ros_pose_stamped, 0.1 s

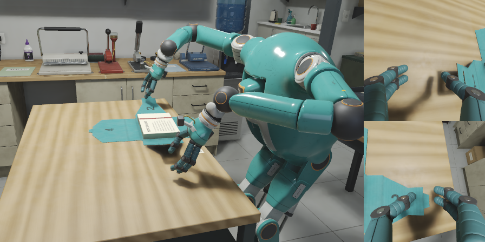R 496 -339 909, 38 -20 -90, -7 -98 19, 35, tips 0 -26 145, 12 27 146, -12 27 146. L 529 261 885, 53 -22 -82, -7 -97 22, 66, tips 0 42 145, 12 -41 147, -12 -41 147. Base. Camera 778 1070 1335, -29 -89 -36, -95 30 4
right_pose: {position: {x: 0.4959, y: -0.3388, z: 0.9087}, orientation: {x: 0.975, y: -0.016, z: 0.197, w: 0.102}}
right_gripper: {position: 0.0355}
right_thumb: {thumb_x: 0.0000, thumb_y: -0.0259, thumb_z: 0.1449}
right_index: {index_x: 0.0115, index_y: 0.0267, index_z: 0.1464}
right_middle: {middle_x: -0.0115, middle_y: 0.0268, middle_z: 0.1463}
left_pose: {position: {x: 0.5294, y: 0.2610, z: 0.8847}, orientation: {x: 0.954, y: -0.002, z: 0.278, w: 0.113}}
left_gripper: {position: 0.0660}
left_thumb: {thumb_x: 0.0000, thumb_y: 0.0423, thumb_z: 0.1454}
left_index: {index_x: 0.0115, index_y: -0.0407, index_z: 0.1467}
left_middle: {middle_x: -0.0115, middle_y: -0.0409, middle_z: 0.1465}
base: {forward: 0.0000, left: 0.0000, turn_left: 0.000}

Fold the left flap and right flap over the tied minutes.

right_pose: {position: {x: 0.4964, y: -0.3401, z: 0.8916}, orientation: {x: 0.979, y: -0.026, z: 0.195, w: 0.053}}
right_gripper: {position: 0.0426}
right_thumb: {thumb_x: 0.0000, thumb_y: -0.0306, thumb_z: 0.1458}
right_index: {index_x: 0.0115, index_y: 0.0291, index_z: 0.1472}
right_middle: {middle_x: -0.0115, middle_y: 0.0292, middle_z: 0.1471}
left_pose: {position: {x: 0.5291, y: 0.2609, z: 0.8851}, orientation: {x: 0.954, y: -0.002, z: 0.278, w: 0.114}}
left_gripper: {position: 0.0658}
left_index: {index_x: 0.0115, index_y: -0.0410, index_z: 0.1467}
left_middle: {middle_x: -0.0115, middle_y: -0.0409, middle_z: 0.1463}
base: {forward: 0.0000, left: -0.0001, turn_left: 0.000}
